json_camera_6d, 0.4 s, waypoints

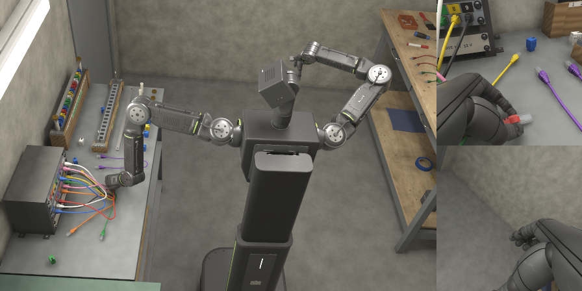R 363 -337 2105, -8 70 71, -2 -71 70, 81, tips 13 -10 103, 18 89 104, 3 90 105, -11 90 102, -24 88 86. L -452 151 2010, -9 16 98, 99 -10 11, 4, tips 13 -27 105, 13 -50 106, 5 -37 58, -8 -35 51, -18 -34 47. Base. Camera 1588, 8 -70 -71
{"right": {"position": [0.363, -0.337, 2.105], "rotation": [-0.997, -0.041, -0.072, -0.021, -0.714, 0.700], "gripper": 0.081, "thumb": [0.013, -0.010, 0.103], "index": [0.018, 0.089, 0.104], "middle": [0.003, 0.090, 0.105], "ring": [-0.011, 0.090, 0.102], "little": [-0.024, 0.088, 0.086]}, "left": {"position": [-0.452, 0.151, 2.010], "rotation": [-0.115, -0.982, 0.153, 0.989, -0.099, 0.109], "gripper": 0.004, "thumb": [0.013, -0.027, 0.105], "index": [0.013, -0.050, 0.106], "middle": [0.005, -0.037, 0.058], "ring": [-0.008, -0.035, 0.051], "little": [-0.018, -0.034, 0.047]}, "base": [0.000, 0.000, 0.000]}

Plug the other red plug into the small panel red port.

{"right": {"position": [0.363, -0.337, 2.105], "rotation": [-0.997, -0.040, -0.071, -0.021, -0.714, 0.700], "gripper": 0.081, "thumb": [0.013, -0.010, 0.103], "index": [0.018, 0.089, 0.104], "middle": [0.003, 0.090, 0.105], "ring": [-0.011, 0.090, 0.102], "little": [-0.024, 0.088, 0.086]}, "left": {"position": [-0.456, 0.153, 2.010], "rotation": [-0.157, -0.975, 0.159, 0.987, -0.148, 0.068], "gripper": 0.001, "thumb": [0.013, -0.033, 0.103], "index": [0.014, -0.044, 0.104], "middle": [0.005, -0.037, 0.058], "ring": [-0.008, -0.035, 0.051], "little": [-0.018, -0.034, 0.047]}, "base": [0.000, 0.000, 0.000]}
